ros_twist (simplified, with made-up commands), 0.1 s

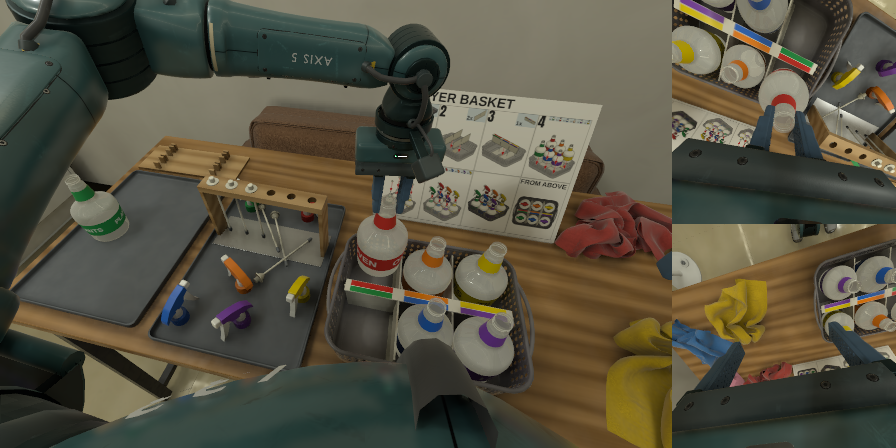R 363 -315 1119, 0 0 -100, 0 100 0, 110. L 467 33 1033, -1 1 -100, -23 97 1, 25. Base. Head 15 48. Camera 106 20 1377, 65 17 -74, 26 -97 0

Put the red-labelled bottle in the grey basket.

right_twist: {linear: {x: 0.000, y: 0.000, z: 0.000}, angular: {x: 0.00, y: 0.00, z: 0.00}}
right_gripper: {position: 0.110}
left_twist: {linear: {x: 0.002, y: 0.002, z: -0.092}, angular: {x: 0.00, y: 0.00, z: 0.00}}
left_gripper: {position: 0.019}
cmd_vel: {linear: {x: 0.000, y: 0.000}, angular: {z: 0.00}}
head: {pan: 0.00, tilt: 0.00}
